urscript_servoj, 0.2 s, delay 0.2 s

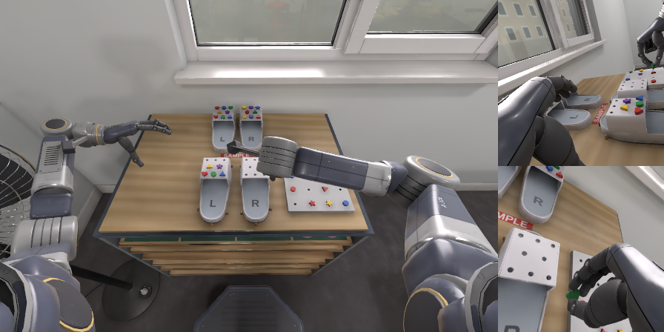R joints 25 69 -86 110 33 -106 94, 461 -78 133, 0 0 -100, 94 -35 0, 9, tips 15 32 125, 24 56 125, 6 56 125, -10 40 63, -22 39 57. L joints 49 58 -38 43 105 -99 -66, 544 298 156, -8 -65 -76, -52 68 -52, 96, tips 15 23 117, 21 -116 118, 4 -117 119, -12 -117 115, -28 -114 95. Torso joints 542. Base. Head 0 52. Camera 110 1 622, 61 0 -79, 0 -100 0
servoj([0.4351, 1.2083, -1.5017, 1.9150, 0.5845, -1.8518, 1.6393]) # right
rq_move(230) # right
set_thumb([0.015, 0.032, 0.125]) # right
set_index([0.024, 0.056, 0.125]) # right
set_middle([0.006, 0.056, 0.125]) # right
set_ring([-0.010, 0.040, 0.063]) # right
set_little([-0.022, 0.039, 0.057]) # right
servoj([0.8470, 1.0090, -0.6661, 0.7438, 1.8339, -1.7320, -1.1434]) # left
rq_move(0) # left
set_thumb([0.015, 0.023, 0.117]) # left
set_index([0.021, -0.116, 0.118]) # left
set_middle([0.004, -0.117, 0.119]) # left
set_ring([-0.012, -0.117, 0.115]) # left
set_little([-0.028, -0.114, 0.095]) # left
set_torso([0.542])
set_base([0.000, 0.000, 0.0000])
set_head([-0.0025, 0.9065])

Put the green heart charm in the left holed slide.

servoj([0.0057, 1.2953, -1.4223, 1.4199, 0.6427, -1.9165, 1.8665]) # right
rq_move(255) # right
set_thumb([0.016, 0.037, 0.123]) # right
set_index([0.023, 0.054, 0.125]) # right
set_middle([0.006, 0.055, 0.125]) # right
set_little([-0.021, 0.039, 0.057]) # right
servoj([0.8478, 1.0068, -0.6662, 0.7432, 1.8339, -1.7324, -1.1458]) # left
rq_move(1) # left
set_index([0.021, -0.117, 0.117]) # left
set_torso([0.543])
set_base([0.000, 0.000, -0.0001])
